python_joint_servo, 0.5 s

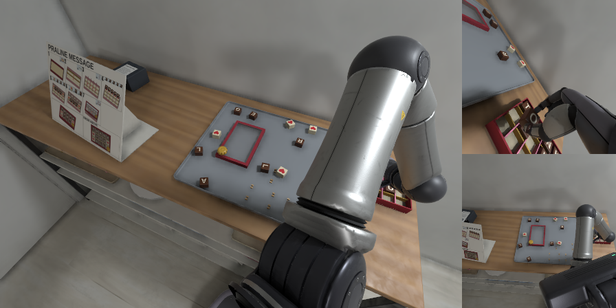R joints 150 53 -96 114 -58 65 41, 59 -593 881, 11 -16 -98, 55 -81 19, 14, tips 13 21 105, 12 57 106, 6 37 57, -8 35 51. Torso joints 760. Base. Head -46 52. Camera 102 -57 1426, 43 -44 -78, -72 -70 0
arm.servo_j([2.621, 0.921, -1.679, 1.991, -1.009, 1.129, 0.724])
arm.gripper.move(0.014)
arm.move_thumb(0.013, 0.021, 0.105)
arm.move_index(0.012, 0.057, 0.106)
arm.move_middle(0.006, 0.037, 0.057)
arm.move_ring(-0.008, 0.035, 0.051)
torso.move(0.760)
base.move(0.000, 0.000, 0.000)
head.move(-0.801, 0.900)

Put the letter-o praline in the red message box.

arm.servo_j([2.587, 1.040, -1.691, 1.875, -0.835, 1.065, 0.835])
arm.gripper.move(0.000)
arm.move_thumb(0.014, 0.027, 0.104)
arm.move_index(0.014, 0.051, 0.104)
arm.move_ring(-0.008, 0.035, 0.050)
torso.move(0.759)
